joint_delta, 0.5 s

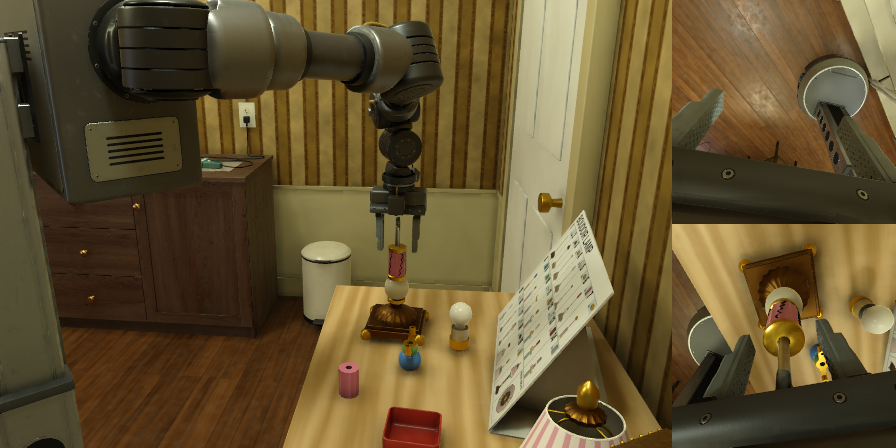R joints 88 1 -116 63 -66 10 -66, 590 -69 955, 0 0 -100, 66 -75 0, 60. L joints 1 133 2 127 -63 35 136, 332 477 1273, 0 0 -100, 0 -100 0, 110. Torso joints 871. Base. Camera -174 -912 1364, 56 77 -31, 81 -59 -1

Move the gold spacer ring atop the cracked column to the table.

R501501501504500497502475 B500500500
